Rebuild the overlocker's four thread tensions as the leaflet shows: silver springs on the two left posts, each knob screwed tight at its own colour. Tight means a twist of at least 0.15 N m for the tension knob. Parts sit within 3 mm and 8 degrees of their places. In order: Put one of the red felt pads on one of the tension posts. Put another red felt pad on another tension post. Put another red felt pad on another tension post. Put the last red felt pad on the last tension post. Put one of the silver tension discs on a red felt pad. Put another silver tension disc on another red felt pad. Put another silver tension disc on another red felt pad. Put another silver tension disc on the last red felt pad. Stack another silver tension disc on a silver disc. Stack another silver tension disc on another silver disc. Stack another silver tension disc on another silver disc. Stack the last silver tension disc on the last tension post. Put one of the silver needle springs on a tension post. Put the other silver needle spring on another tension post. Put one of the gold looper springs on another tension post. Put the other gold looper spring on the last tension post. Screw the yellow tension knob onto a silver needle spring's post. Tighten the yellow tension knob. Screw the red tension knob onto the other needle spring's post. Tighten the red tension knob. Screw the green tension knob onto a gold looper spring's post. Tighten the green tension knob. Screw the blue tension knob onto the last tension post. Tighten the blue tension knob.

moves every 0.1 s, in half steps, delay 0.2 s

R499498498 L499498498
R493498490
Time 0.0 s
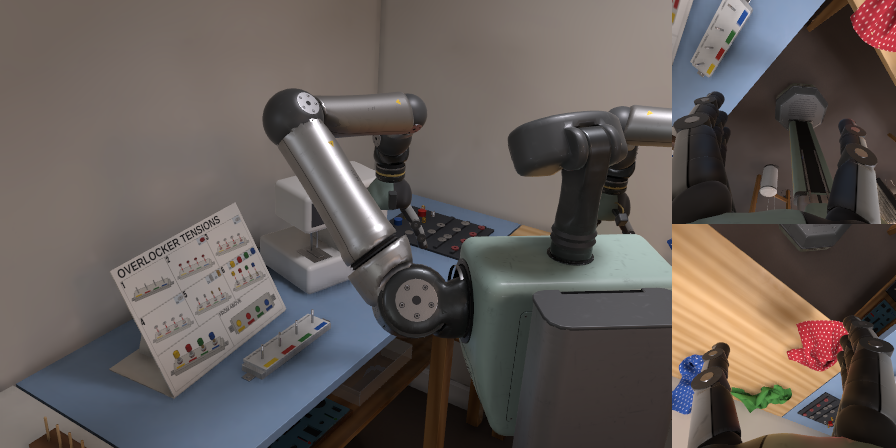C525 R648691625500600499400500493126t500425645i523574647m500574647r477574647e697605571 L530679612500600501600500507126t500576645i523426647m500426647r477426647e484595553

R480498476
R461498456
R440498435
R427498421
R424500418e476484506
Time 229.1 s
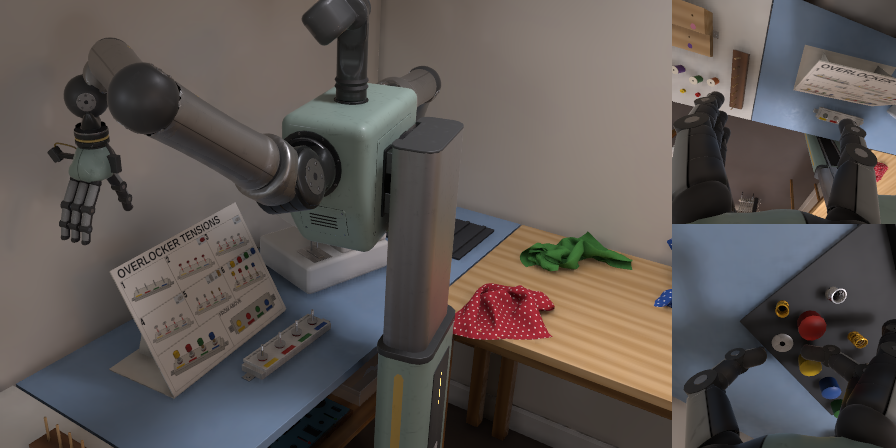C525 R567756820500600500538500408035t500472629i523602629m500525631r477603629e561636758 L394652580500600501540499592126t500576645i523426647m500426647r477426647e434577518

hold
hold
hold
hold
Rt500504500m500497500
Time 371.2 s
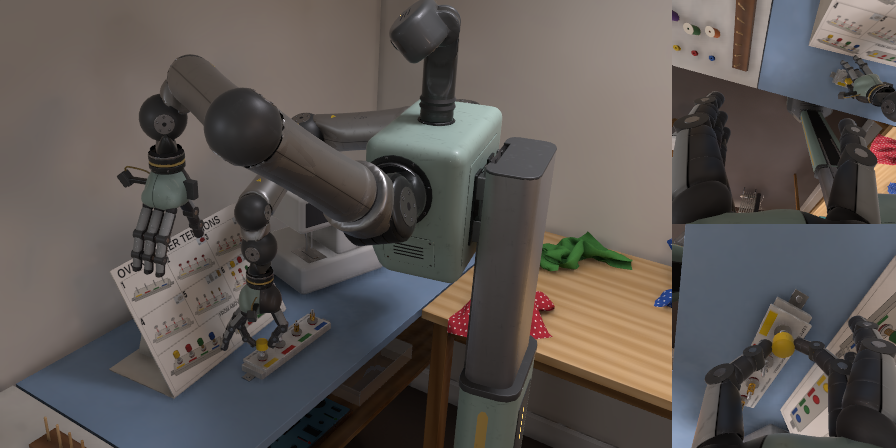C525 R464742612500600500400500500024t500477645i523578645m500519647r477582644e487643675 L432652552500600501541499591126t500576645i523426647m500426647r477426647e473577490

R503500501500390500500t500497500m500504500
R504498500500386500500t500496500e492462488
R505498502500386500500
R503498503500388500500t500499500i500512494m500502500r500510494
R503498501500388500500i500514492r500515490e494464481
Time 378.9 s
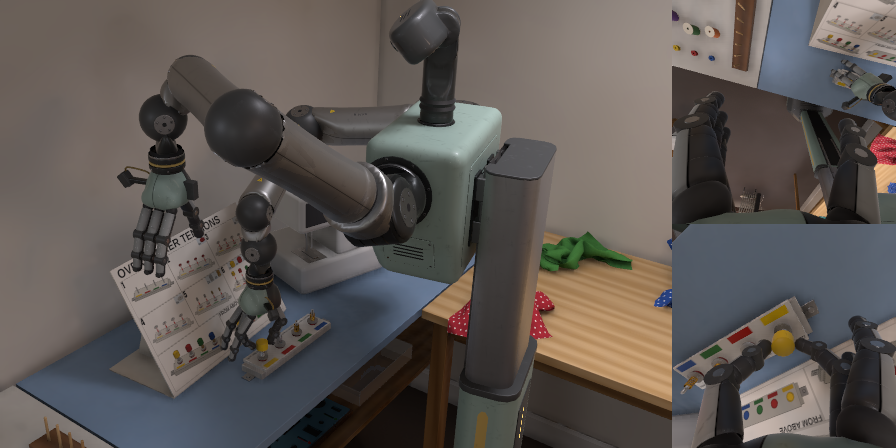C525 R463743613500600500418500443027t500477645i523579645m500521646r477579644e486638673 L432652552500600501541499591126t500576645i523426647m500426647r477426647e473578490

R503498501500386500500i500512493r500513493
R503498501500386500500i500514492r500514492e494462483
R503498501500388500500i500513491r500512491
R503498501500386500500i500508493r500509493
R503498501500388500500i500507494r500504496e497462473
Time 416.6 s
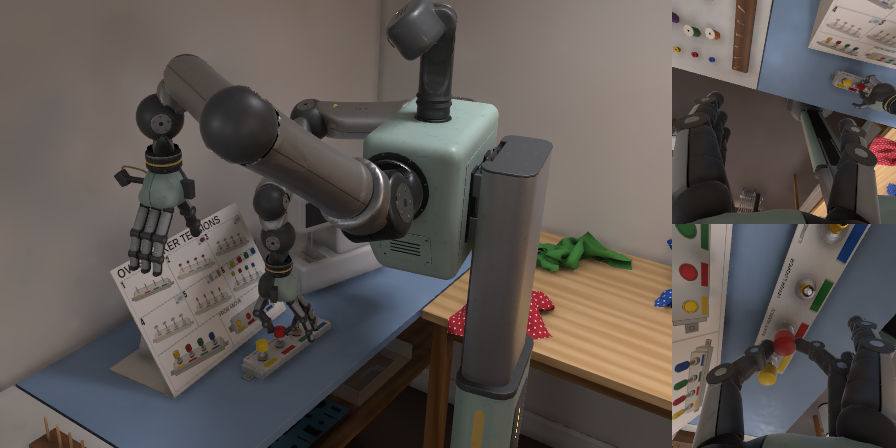C525 R473742625500600501597500476020t500480644i523578645m500518647r477577645e489639688 L431652553500600501540499592126t500576645i523426647m500426647r477426647e471577491

R502498504500610500500e501500502
R502500505500612500500e502502505
R502500505500614500500e502500504
R504498505500612500500e502500504
R503500503500610500500e502502505
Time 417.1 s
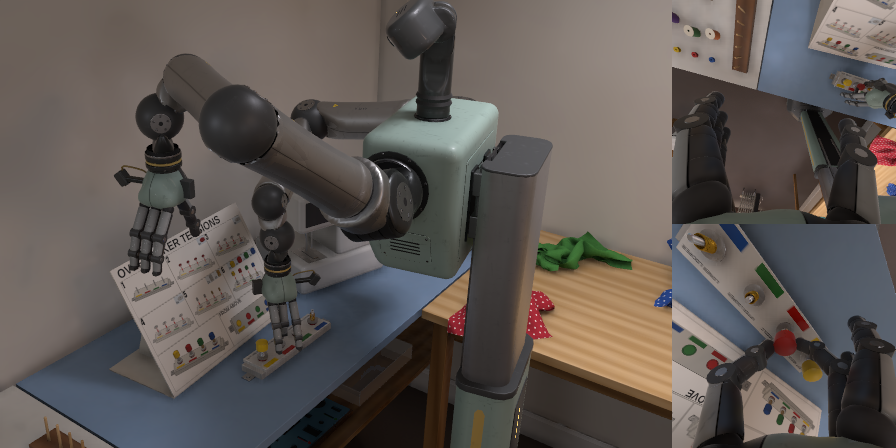C525 R472742625501600500525500403020t500481644i523578645m500519647r477577645e490639688 L431653553500600501540499592126t500576645i523426647m500426647r477426647e471577491

R503500503498610501500e502498504
R504500505498612501500
R503500503500614500500e501502502
R503498503500614500500e498500496
R503498503500612500500
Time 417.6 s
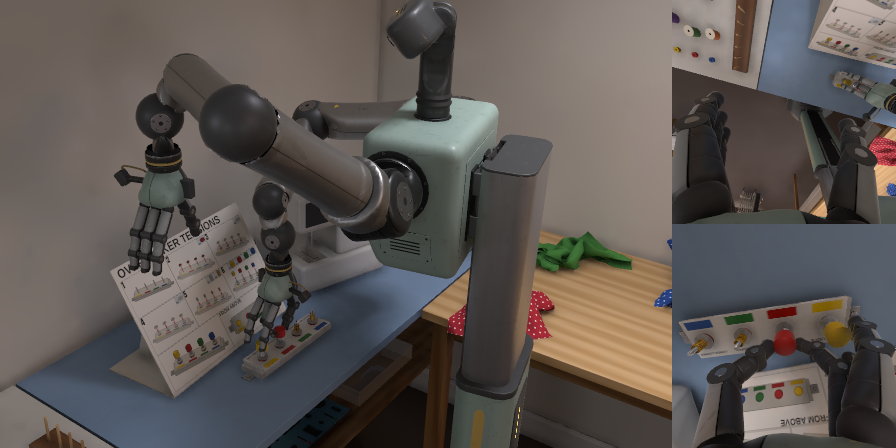C525 R473742625500600499428500431020t500481644i523579645m500519647r477578645e490640690 L431652553500600501540499592126t500576645i523426647m500426647r477426647e471577491

R503500503498606501500e508520507
R503500503500566500500
R503498501500524500500
hold
hold
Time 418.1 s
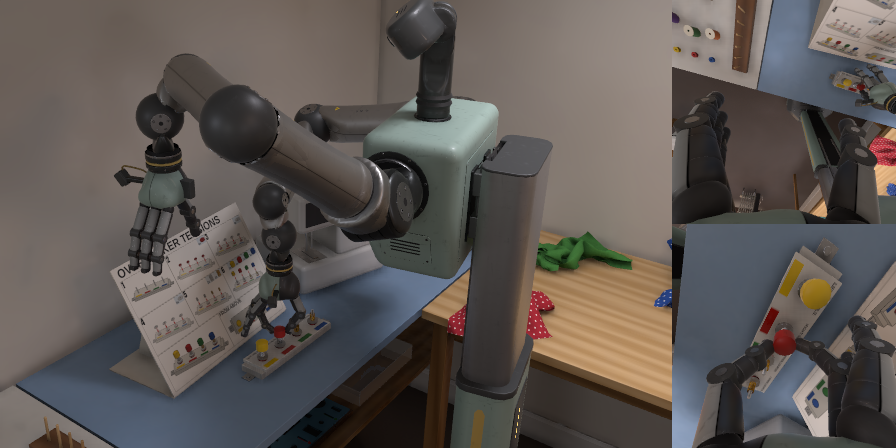C525 R473742625500600500400500507020t500481644i523578645m500518647r477578645e491643690 L431652553500600501540499592126t500576645i523426647m500426647r477426647e471577491

R503498501500496500500t500508497m500484494
R503498501500494500500t500503499m500494498
R501500502500486500500t500499500m500501500
R503500501500470500500
R503498501501436502500t500499500m500501500
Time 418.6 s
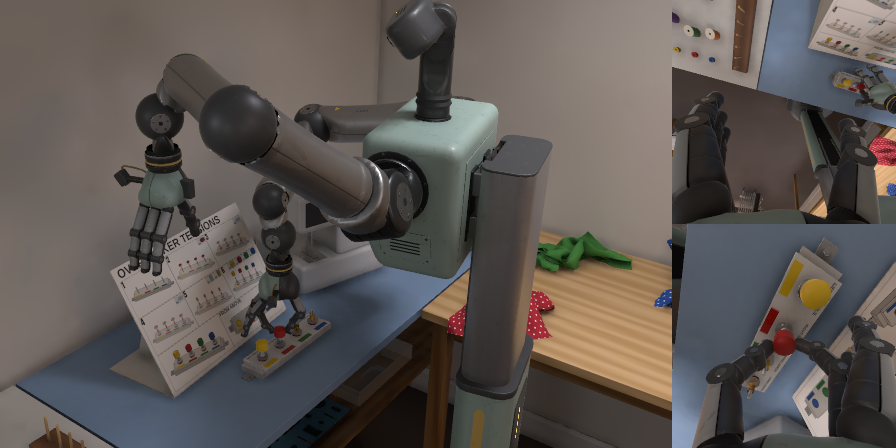C525 R473742625501600499400501503021t500480645i523578645m500519647r477578645e491643690 L431652553500600501540499592126t500576645i523426647m500426647r477426647e471577491

R502498499500404500500m500501500
R502498499500388500500t500497500i500502499m500503500r500502499e489472485
R502498499500386500500t500496500m500504500
R504500498500386500500e490466487
R504500498500386500500t500498500i500505498r500506497
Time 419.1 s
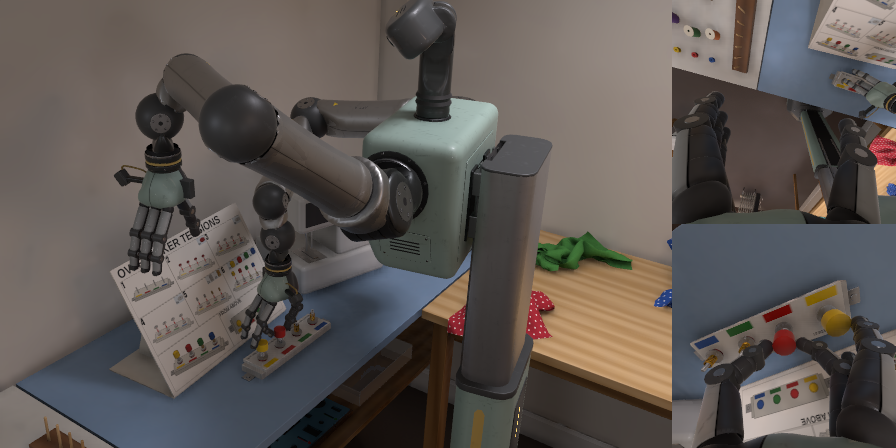C525 R473742625501600500434500425028t500477645i523581644m500523647r477579644e489636688 L431652553500600501540499592126t500576645i523426647m500426647r477426647e471577491

R503498501500388500500i500513493m500500499r500512494
R503498501500386500500i500513492r500512493e490468483
R503498501501388502500i500509493r500512492
R503498501500386500500t500499500i500505496r500511492
R503498501500386500500i500506496e492464477
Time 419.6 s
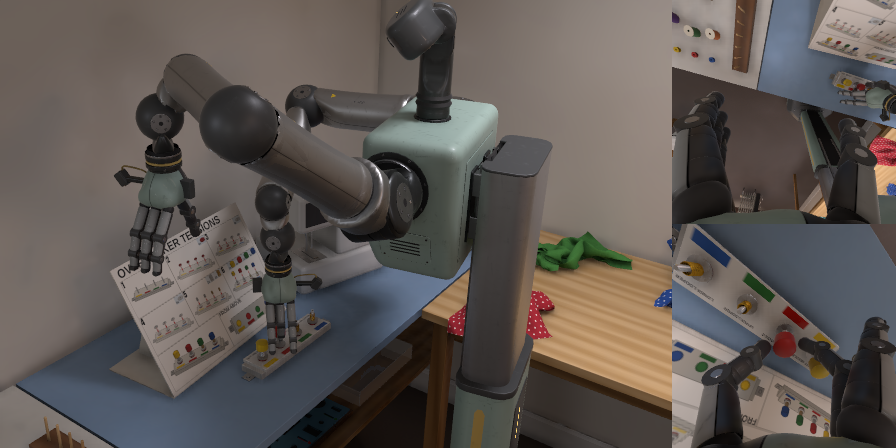C525 R473742625501600500525500403031t500475645i523592638m500524646r477590638e487629684 L431653553500600501540499592126t500576645i523426647m500426647r477426647e471577491

R503498501500386500500r500506496
R502498499500388500500r500504497
R501500502500388500500i500506495e497484488
R503498501500388500500i500506495r500501499e499492492
R503498501501386502500r500502498e499490492
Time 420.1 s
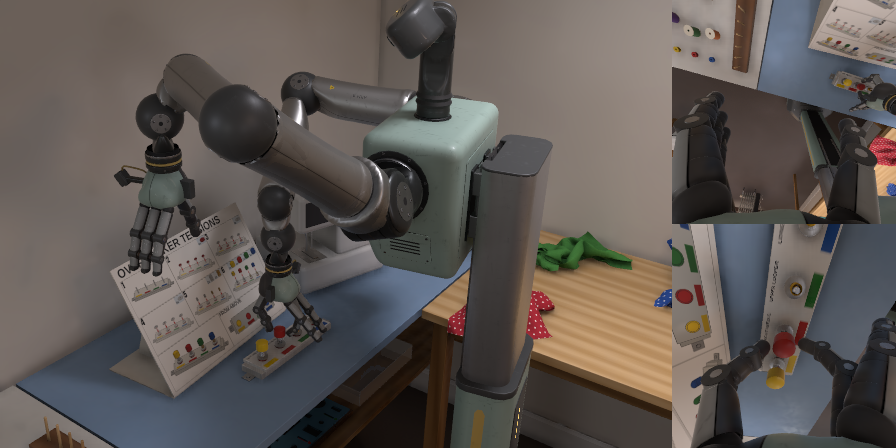C525 R473742625500600501597500476032t500474645i523597634m500524646r477602630e485620678 L431652553500600501540499592126t500576645i523426647m500426647r477426647e471577491

R503498501501386502500e500496500
R503498501500386500500
R503500501500388500500e500496500
R503498501500384500500
R503498501500384500500e501498502
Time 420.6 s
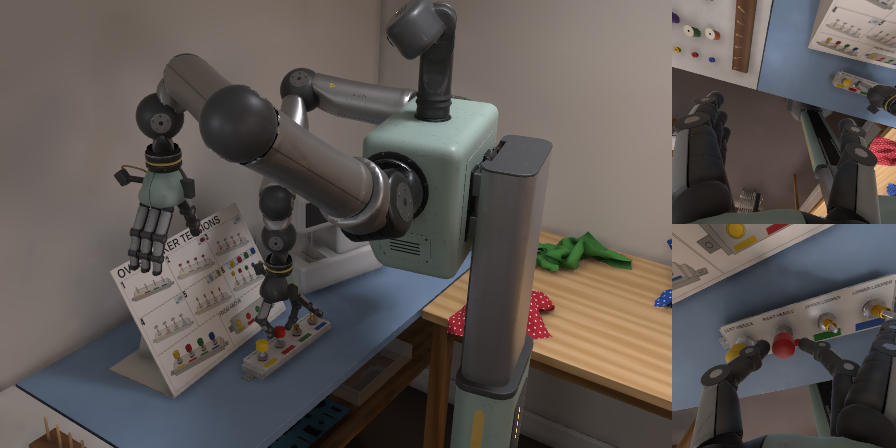C525 R473742625500600501567500574032t500474645i523602630m500524646r477601631e485618677 L431652553500600501540499592126t500576645i523426647m500426647r477426647e471577491

R503498501500386500500
R504500500500388500500e500502500
R503498501501386502500e501504506
R503498501500386500500e501506506
R503500501500394500500
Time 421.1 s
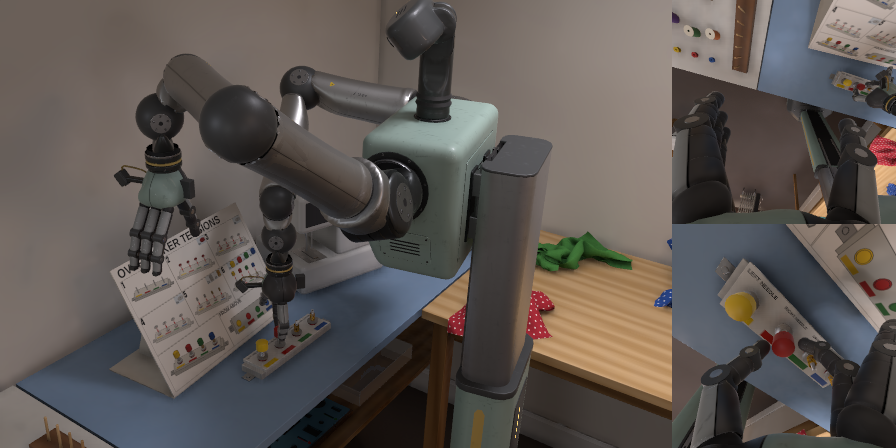C525 R473742625500600500465500594032t500474645i523602630m500524646r477601631e485616676 L431652553500600501540499592126t500576645i523426647m500426647r477426647e471577491

R503500501500434500500
R502498499500476500500
R503498501
hold
Rt500502500m500499500r500502498
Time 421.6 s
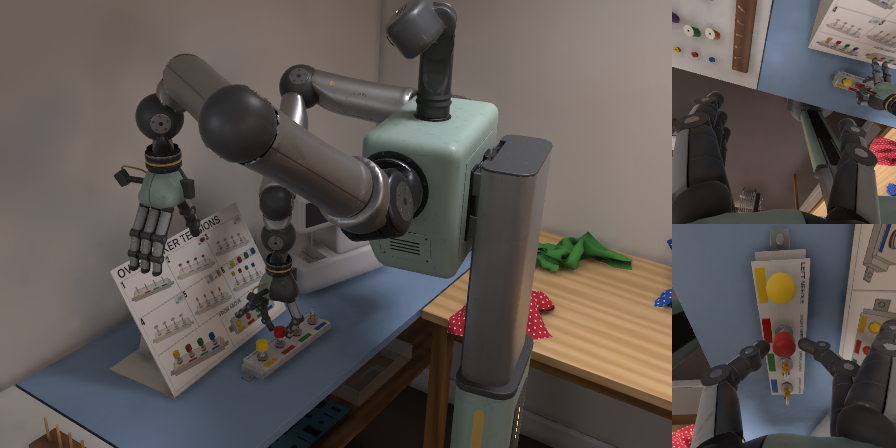C525 R473742625500600500417500556032t500474645i523602630m500524646r477601631e484615675 L431652553500600501540499592126t500576645i523426647m500426647r477426647e471577491

Rt500505500m500496500
hold
Rt500505500m500496500
Rt500499500m500496500
Rt500499500m500496500
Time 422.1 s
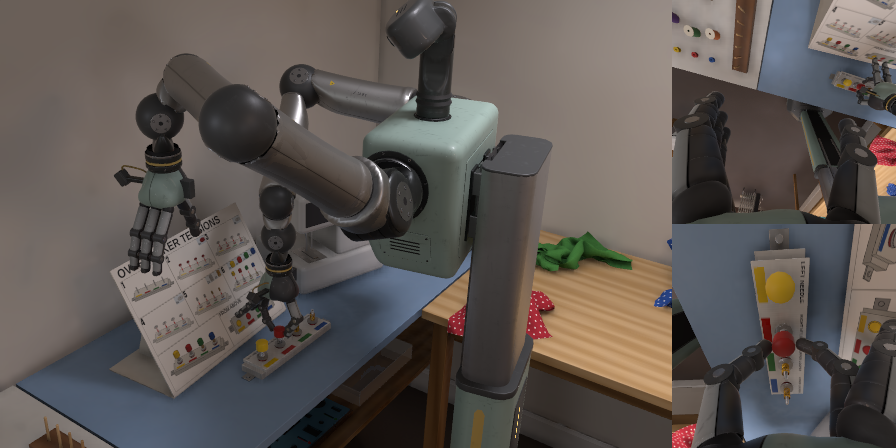C525 R473742625500600500417500556026t500478645i523602630m500521646r477600632e485615675 L431652553500600501540499592126t500576645i523426647m500426647r477426647e471577491

Rt500503499m500497499
Rt500509498i500498502m500490497r500500499
R503498501500508500500i500494505m500490496r500496503
R503498501500550500500i500492506r500494505
R501498502500594500500t500508497i500493506m500489496r500494504
R501498502498612501500t500509497i500494505m500488496r500496503
R501498502499614503500t500510497i500493504m500486495
